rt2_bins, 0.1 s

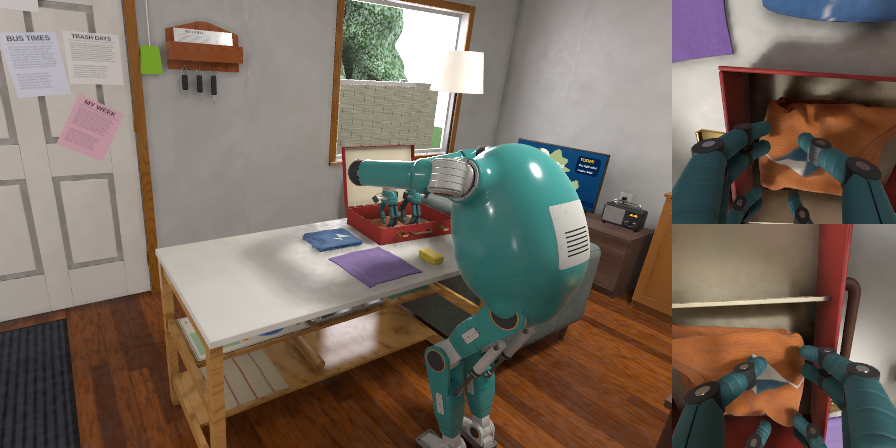R 504 -79 72, 1 7 -100, -99 12 0, 36, tips 0 -27 145, 12 25 146, -12 26 147. L 524 22 74, -1 -6 -100, 99 -12 0, 29, tips 0 24 145, 12 -22 146, -12 -22 146. Base. Camera -721 1227 684, 75 -56 -34, -58 -81 6

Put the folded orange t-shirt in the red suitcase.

0 127 128 132 128 129 128 182 128 128 128 128 128 128 128 128 128 127 128 132 128 128 128 182 128 128 128 128 128 128 128 128 128 128 128 128
